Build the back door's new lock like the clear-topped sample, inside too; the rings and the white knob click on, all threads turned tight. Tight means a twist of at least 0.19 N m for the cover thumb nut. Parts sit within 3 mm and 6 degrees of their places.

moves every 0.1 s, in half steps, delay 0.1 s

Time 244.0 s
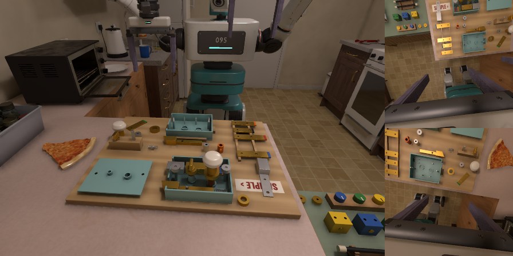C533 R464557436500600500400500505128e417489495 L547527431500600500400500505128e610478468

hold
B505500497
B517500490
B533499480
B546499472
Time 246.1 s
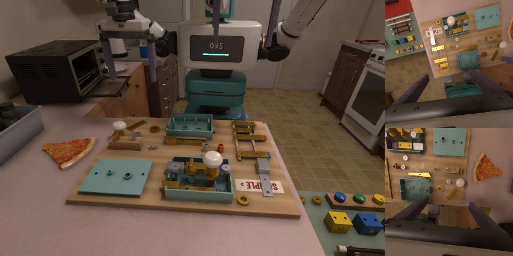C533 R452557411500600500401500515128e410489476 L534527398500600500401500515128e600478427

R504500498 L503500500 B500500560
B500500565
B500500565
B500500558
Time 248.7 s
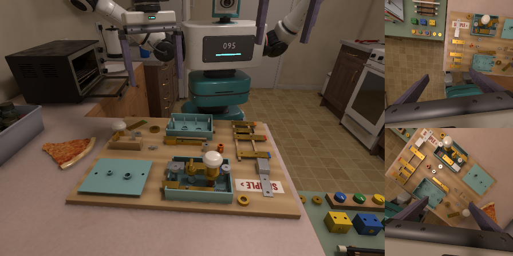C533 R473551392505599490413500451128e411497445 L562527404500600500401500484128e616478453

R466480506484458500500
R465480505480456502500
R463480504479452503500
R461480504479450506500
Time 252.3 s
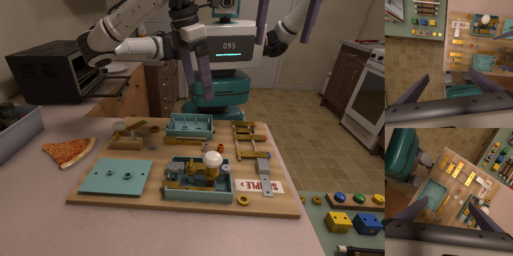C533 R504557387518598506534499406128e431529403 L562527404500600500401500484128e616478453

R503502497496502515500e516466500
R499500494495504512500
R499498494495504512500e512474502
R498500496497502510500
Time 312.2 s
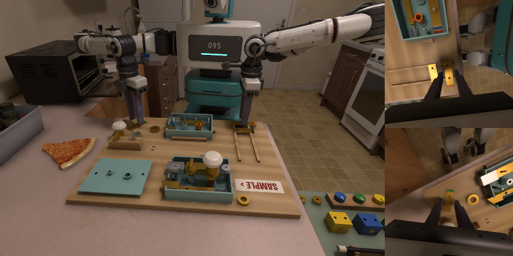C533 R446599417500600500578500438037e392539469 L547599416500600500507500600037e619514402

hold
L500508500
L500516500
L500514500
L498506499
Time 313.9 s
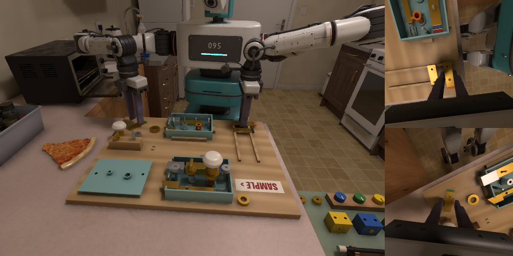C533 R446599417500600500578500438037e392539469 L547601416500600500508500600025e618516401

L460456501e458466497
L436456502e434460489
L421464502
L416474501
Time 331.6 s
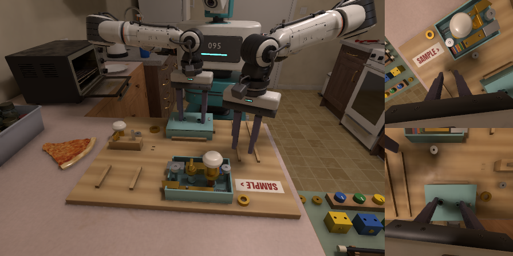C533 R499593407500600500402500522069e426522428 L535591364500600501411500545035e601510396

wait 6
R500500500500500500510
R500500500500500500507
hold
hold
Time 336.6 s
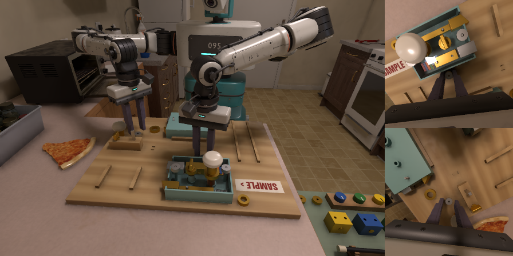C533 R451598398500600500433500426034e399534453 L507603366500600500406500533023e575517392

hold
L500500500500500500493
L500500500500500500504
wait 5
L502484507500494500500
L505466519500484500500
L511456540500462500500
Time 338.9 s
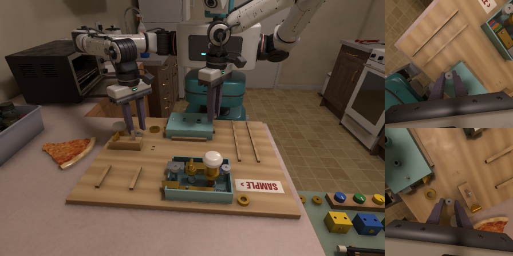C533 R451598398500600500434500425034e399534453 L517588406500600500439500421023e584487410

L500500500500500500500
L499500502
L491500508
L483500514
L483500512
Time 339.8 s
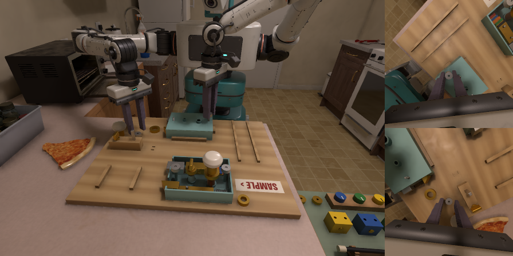C533 R451598398500600500434500425034e399534453 L514589409500600500439500421023e581487410

L500512500
L500514500
L500514500
hold
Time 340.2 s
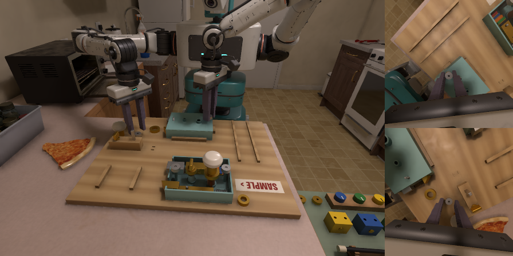C533 R451598398500600500434500425034e399534453 L514592409500600500439500421023e580488410

hold
L500502500500544500500
L500502500500590500500e514528473
L500502500502608501500
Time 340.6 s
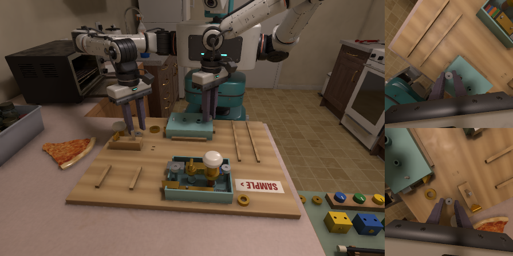C533 R451598398500600500434500425034e399534453 L514592409500600500423500436023e580489408

L500502500502610501500e516536471
L502502501500610500500
L502502501500610500500
L502502501500610500500e508534478
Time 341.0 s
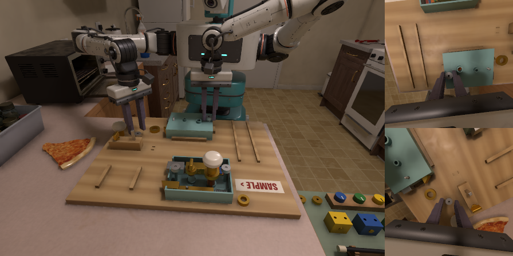C533 R451599398500600500434500425034e399534453 L514592409500600500401500513023e583497402

L502502501500610500500
L502502501500610500500e507530482
L502502501501608498500
L502502501501608498500
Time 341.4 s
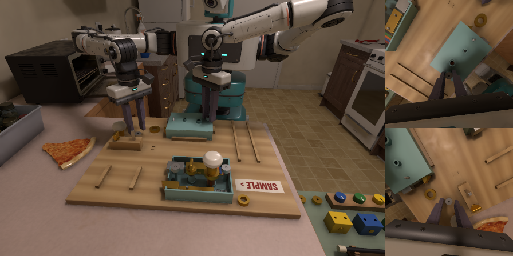C533 R451598398500600500434500425034e399534453 L514592409500600500442500582023e585504398

L502502501500610500500e506528487
L502502501500610500500
L502502501500608500500
L502502501500608500500e500524490
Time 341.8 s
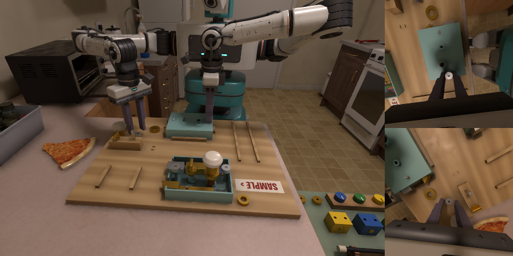C533 R451599398500600500434500425034e399534453 L514592409500600500520500598023e586510394

L500502500500610500500
L500502500500610500500
L500502500500608500500e501522493
L500500500500608500500
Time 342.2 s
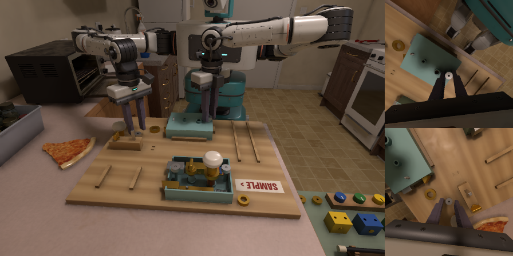C533 R451598398500600500434500425034e399534453 L514592409500600500585500552023e587516392

L500500500500608500500
L500500500500608500500e499520494
L500500500500610500500
L500500500500610500500e501516496
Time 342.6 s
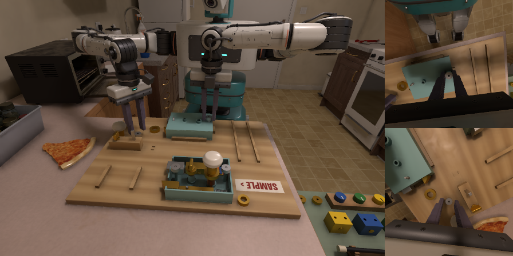C533 R451598398500600500434500425034e399534453 L514592409500600500596500474023e587521391

L500500500500608500500
L500500500500608500500
L500500500500604500510e501516496
L500500500500570500505
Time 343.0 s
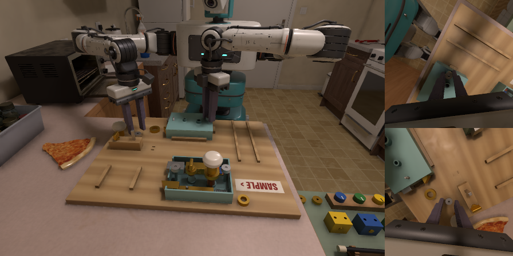C533 R451598398500600500434500425034e399534453 L514592409500600500547500412023e586525390

L500500500500534500500
L500500500500512500500
hold
hold
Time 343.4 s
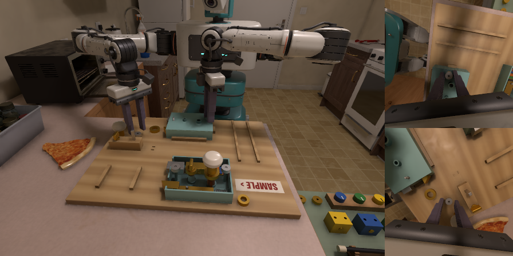C533 R451598398500600500434500425034e399534453 L514592409500600500524500403028e586526389

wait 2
L500500500500454500500
L500500500500410500500e502482504
L500500500500392500500
L501500498500390500500
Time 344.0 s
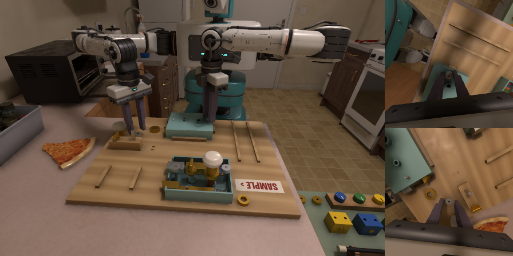C533 R451599398500600500434500425034e399534453 L514592409500600500554500416028e586525390

L501500498500390500500e501480506
L500500500500390500500
L499500502500392500500
L500500500500392500500e499478507
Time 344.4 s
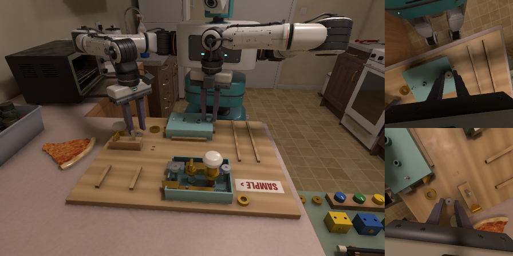C533 R451598398500600500434500425034e399534453 L514592409500600500596500473028e587521391

L500500500500390500500
L502500501500390500500
L500500500500390500500e498474509
L500500500500390500500
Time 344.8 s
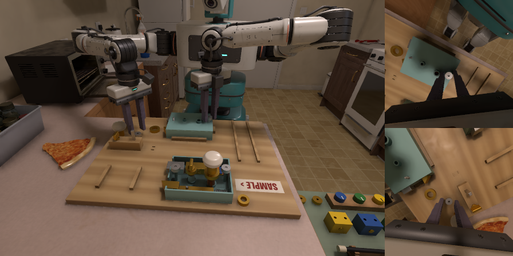C533 R451598398500600500434500425034e399534453 L514592409500600500580500561028e587516392

L500500500500392500500
L500500500500392500500e495474512
L500498500500390500500
L500498500500390500500e494470513
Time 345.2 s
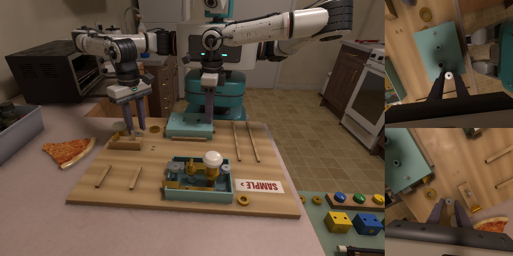C533 R451599398500600500434500425034e399534453 L514593409500600500510500600028e586511394

L500500500500390500500
L500500500500390500500e496470515
L500500500502392501500
L500500500502392501500e495470519
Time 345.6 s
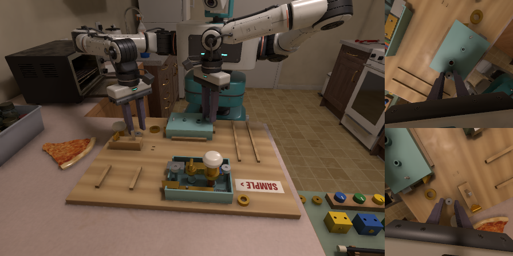C533 R451598398500600500434500425034e399534453 L514592409500600500433501574028e585504397

L500500500500390500500
L500500500500390500500e489466522
L500500500500392500500
L500500500500392500500e488466527
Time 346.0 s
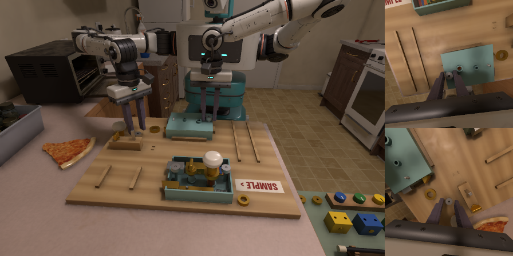C533 R451598398500600500434500425034e399534453 L514592409500600500400500502028e583497402

L500500500500390500500
L500500500500396500489
L500500500500430500500e491476521
L500500500502466501500
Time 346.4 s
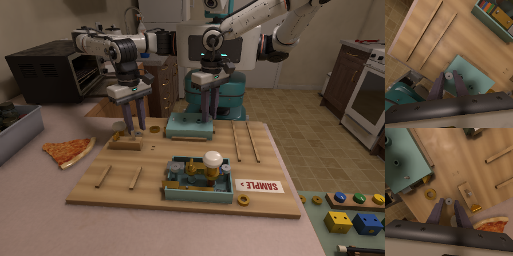C533 R451598398500600500434500425034e399534453 L514592409500600500430500429028e580490407

hold
L500500500500498500500
hold
L500500500500500500494
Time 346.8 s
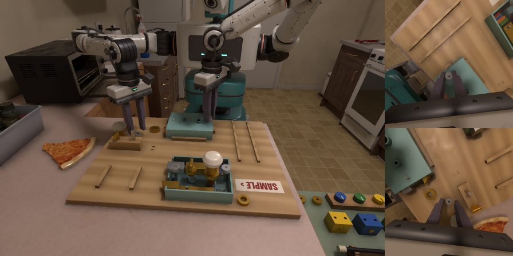C533 R451598398500600500434500425034e399534453 L514592409500600500441500419022e580489409

hold
hold
L500500500500546500500
L500500500500592500500e513528475
L500500500500608500500
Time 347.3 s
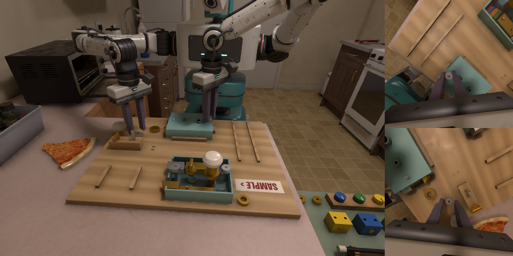C533 R451598398500600500434500425034e399534453 L514592409500600500424500435021e581490407

L500500500500608500500
L502500501500610500500e513534475
L502500501500610500500
L502500501500610500500e509530479
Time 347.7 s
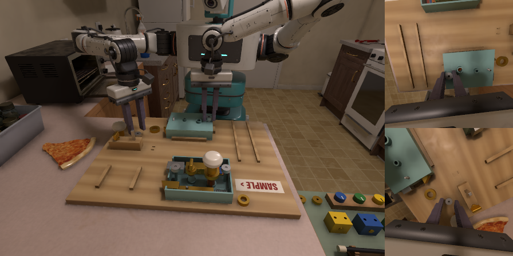C533 R451598398500600500434500425034e399534453 L514592409500600500400500501021e583498402

L502500501500610500500
L502500501500610500500
L502500501500608500500e507528485
L503500500500608500500
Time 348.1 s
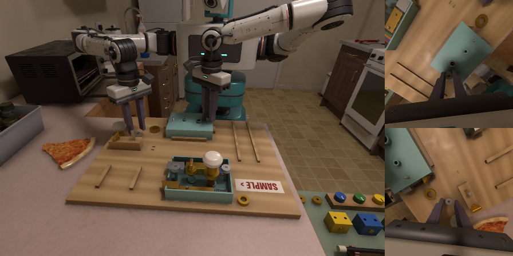C533 R451599398500600500434500425034e399534453 L514592409500600500433500574021e585505397

L503500500500610500500e505526488
L503500500500610500500
L503500500500610500500
L503500500500610500500e502522491
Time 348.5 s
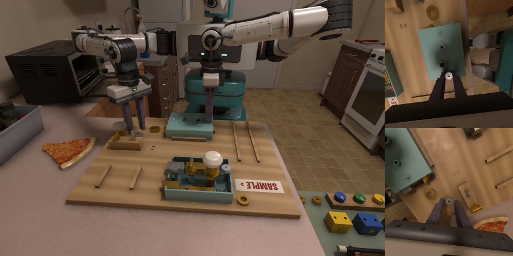C533 R451598398500600500434500425034e399534453 L514593409500600500519500598021e586511394

L503500500500610500500
L503498500500610500500
L501498498500608500500e499520494
L501498498498608499500
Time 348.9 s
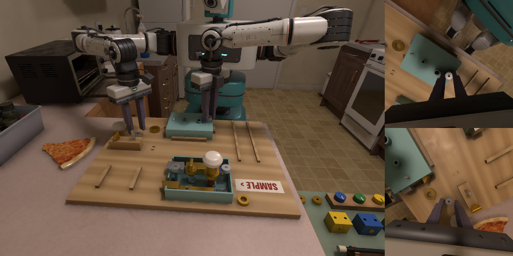C533 R451599398500600500434500425034e399534453 L514593409500600500585500552021e587517392

L501498498500610500500
L501498498500610500500e502518494
L501498498500610500500
L501498498500610500500
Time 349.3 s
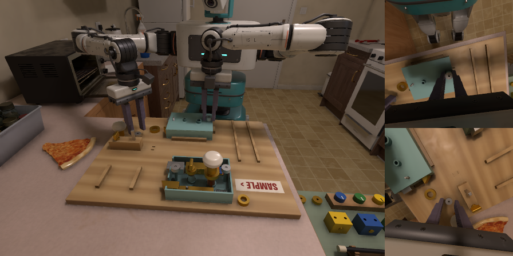C533 R451598398500600500434500425034e399534453 L514593409500600500596500473021e587521391

L501498498499610502500e500516497
L501498498499610502500
L500498497500602500510
L498498499500570500506e498506499
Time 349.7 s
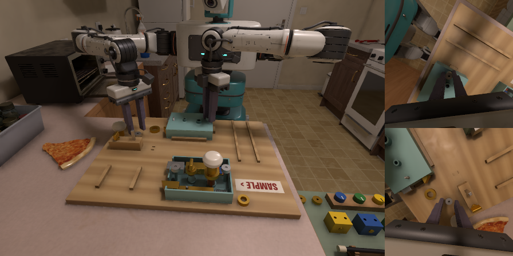C533 R451599398500600500434500425034e399534453 L514593409500600500546500411021e587526389

L498498499499534502500
L500498500500512500500
hold
L500500500500500500500
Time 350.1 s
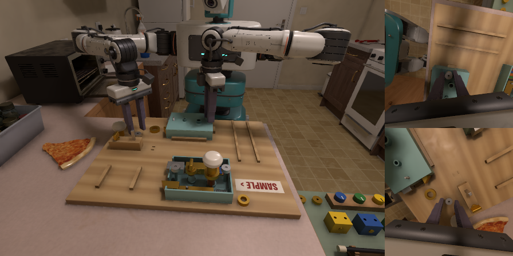C533 R451598398500600500434500425034e399534453 L514592409500600500523500403027e587527389

hold
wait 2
L499502502500454500500
L500500500500408500500
L500500500500392500500e502480504
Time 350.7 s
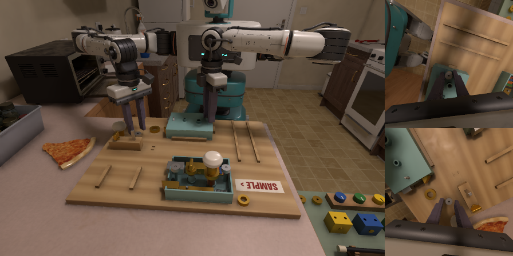C533 R451598398500600500434500425034e399534453 L514592409500600500545500411027e586526389

L500500500500390500500
L500500500500390500500e501478506
L500500500500390500500
L500500500500390500500
